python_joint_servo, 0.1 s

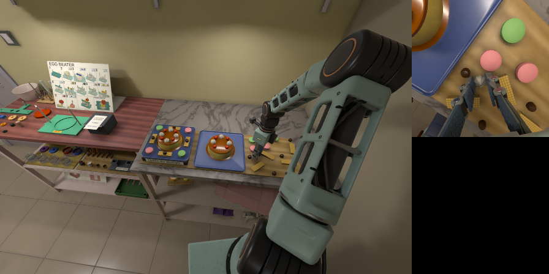R joints 39 43 23 105 -26 37 -42, 478 -180 33, -1 0 -100, 65 -76 0, 25. Torso joints 378. Base. Camera 0 127 695, 69 -7 -72, -10 -99 0
arm.servo_j([0.689, 0.750, 0.397, 1.838, -0.456, 0.651, -0.726])
arm.gripper.move(0.025)
torso.move(0.378)
base.move(0.000, 0.000, 0.000)

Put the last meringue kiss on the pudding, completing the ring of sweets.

arm.servo_j([0.698, 0.729, 0.408, 1.840, -0.446, 0.669, -0.734])
arm.gripper.move(0.024)
